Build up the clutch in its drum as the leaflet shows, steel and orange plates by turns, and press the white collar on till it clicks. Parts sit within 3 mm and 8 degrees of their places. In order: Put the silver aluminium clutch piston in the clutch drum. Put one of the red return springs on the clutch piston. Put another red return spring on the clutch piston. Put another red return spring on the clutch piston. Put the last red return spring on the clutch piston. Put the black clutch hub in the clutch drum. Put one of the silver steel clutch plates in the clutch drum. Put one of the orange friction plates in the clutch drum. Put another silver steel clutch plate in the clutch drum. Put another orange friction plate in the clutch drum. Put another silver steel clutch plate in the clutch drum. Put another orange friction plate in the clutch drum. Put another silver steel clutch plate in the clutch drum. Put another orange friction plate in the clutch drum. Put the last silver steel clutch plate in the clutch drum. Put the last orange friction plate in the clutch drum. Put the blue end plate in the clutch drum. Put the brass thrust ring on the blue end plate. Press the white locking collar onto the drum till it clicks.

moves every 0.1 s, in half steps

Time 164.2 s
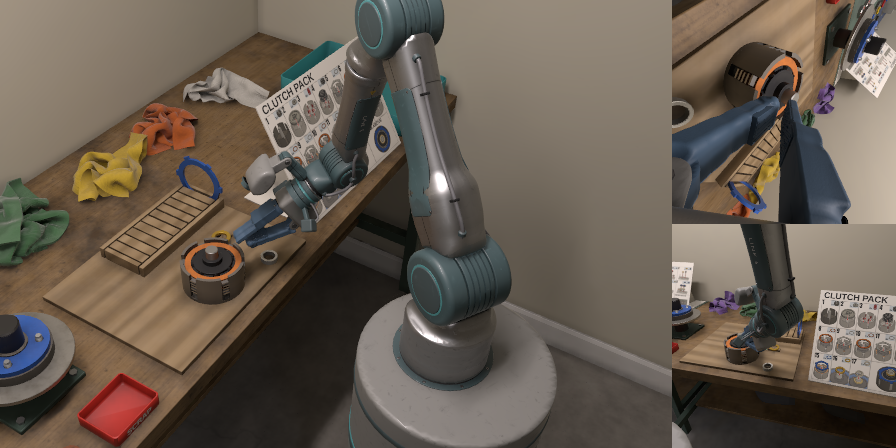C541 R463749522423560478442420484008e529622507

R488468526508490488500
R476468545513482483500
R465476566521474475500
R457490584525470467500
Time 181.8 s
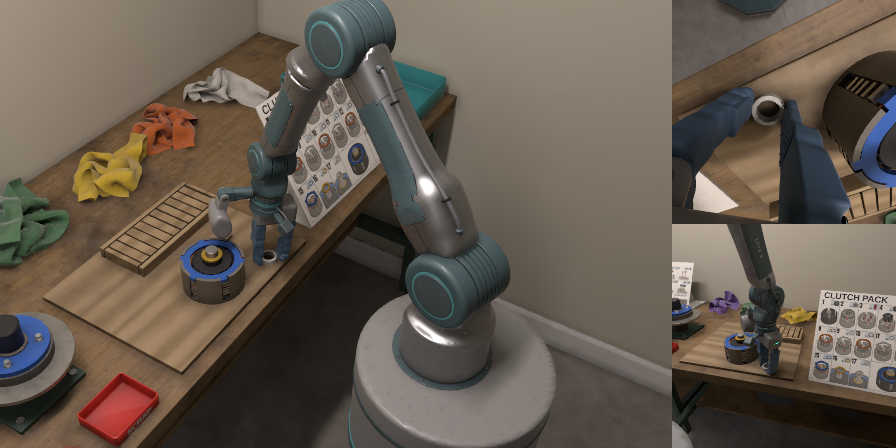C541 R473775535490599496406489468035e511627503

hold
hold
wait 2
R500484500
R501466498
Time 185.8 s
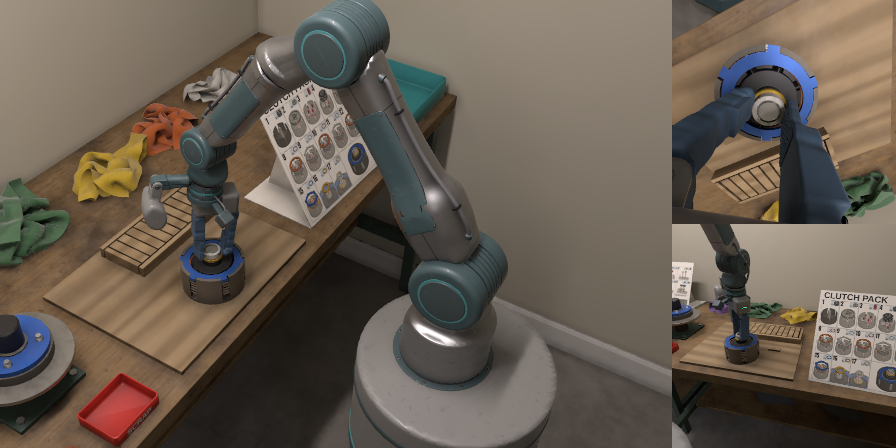C541 R446755517490599496406489468034e507621485

R503510499
R503508499
R503504499
R503502499
R502498501
R502496501
hold
R502494501
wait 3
R502496501
R503498499500500500510
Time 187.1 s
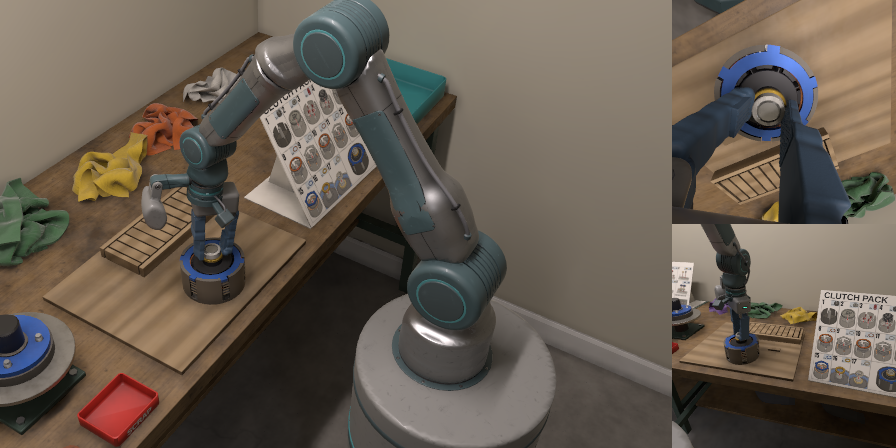C541 R446755517490599496406489468034e507621485

hold
hold
hold
R502496501
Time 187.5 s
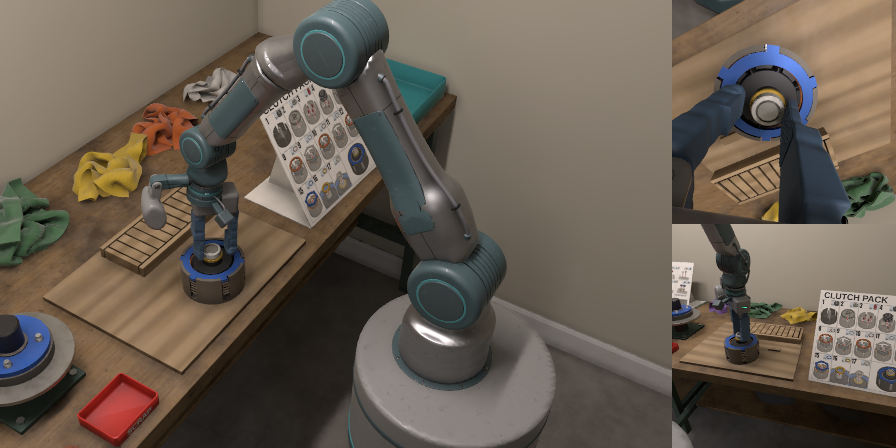C541 R446755517490599496406489468045e507621485

R502484501
R503468499
R503444499
R503424499
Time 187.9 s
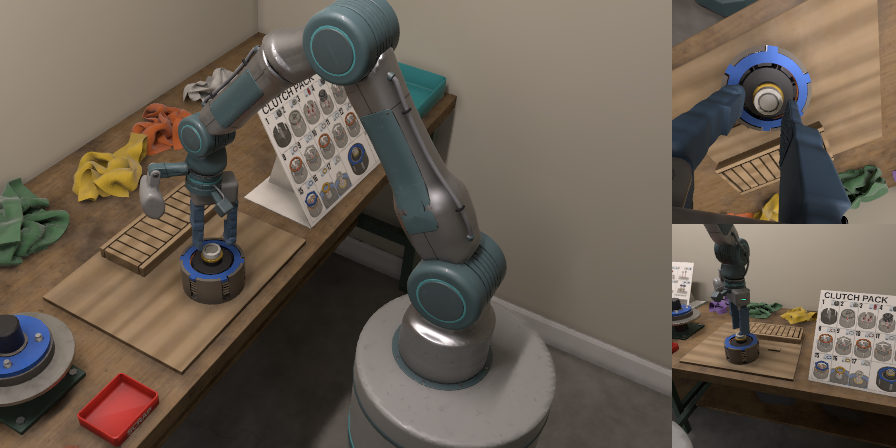C541 R446747517490599496406489468045e511618483

R502414501
R502418501
R502438501
R502460501
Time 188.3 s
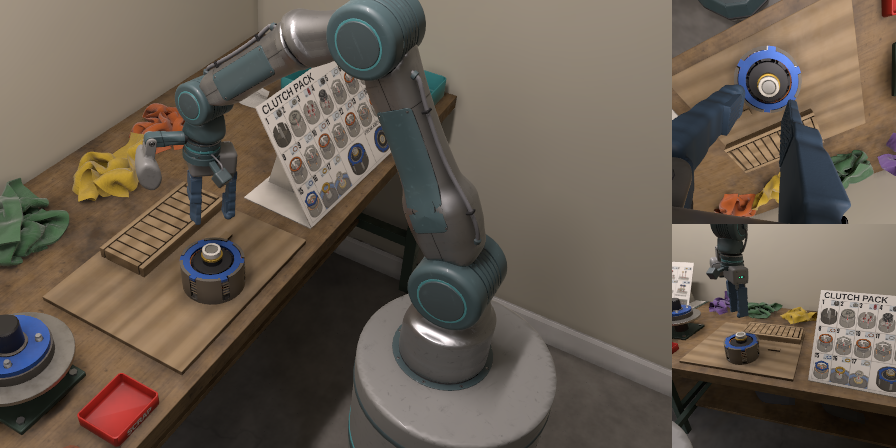C541 R446732517490599496406489468045e518613478

R503480499
hold
hold
hold
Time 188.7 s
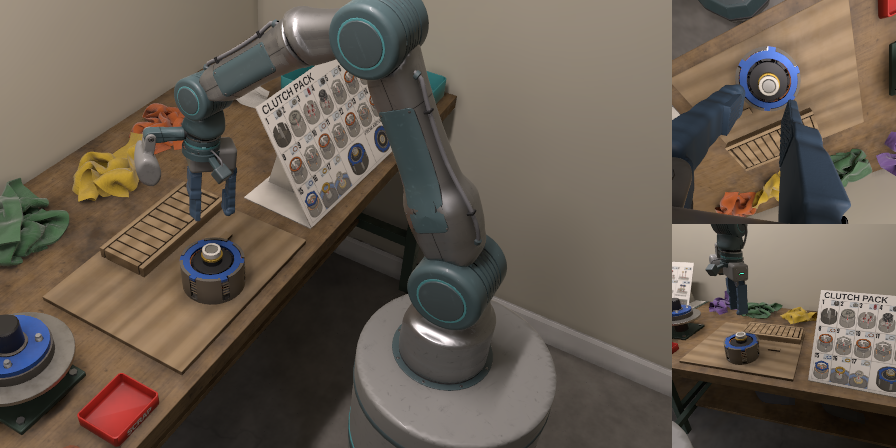C541 R446730517490599496406489468045e519613478

hold
hold
hold
hold
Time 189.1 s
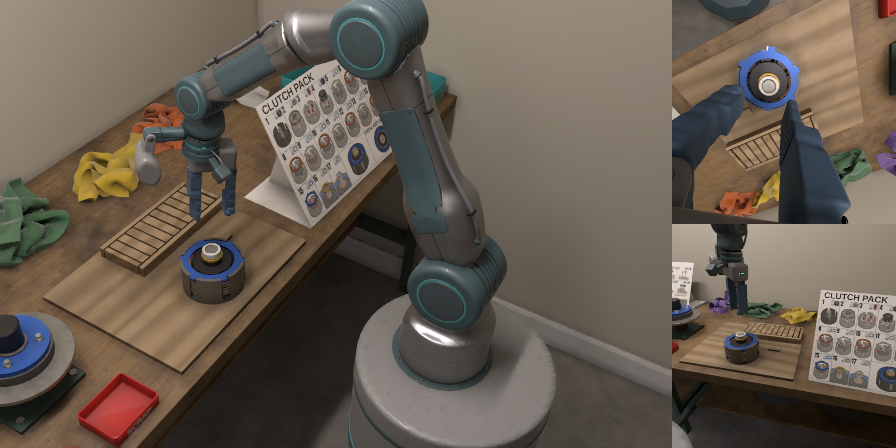C541 R446730517490599496406489468045e519613478

hold
hold
hold
hold
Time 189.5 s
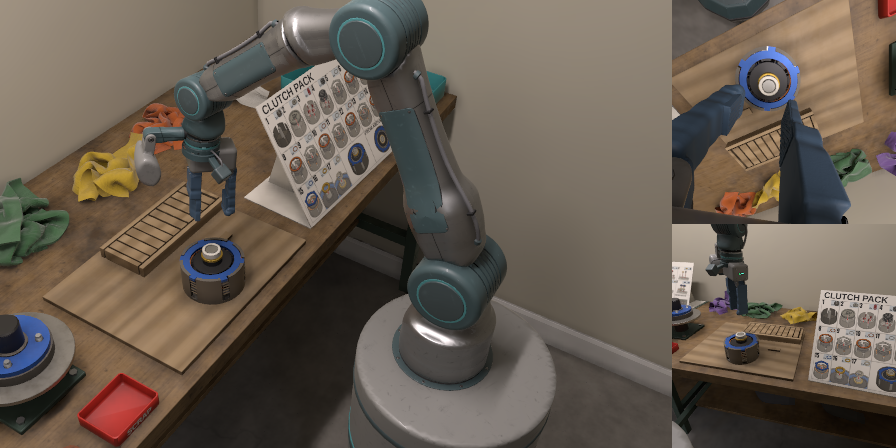C541 R446730517490599496406489468045e519613478

done
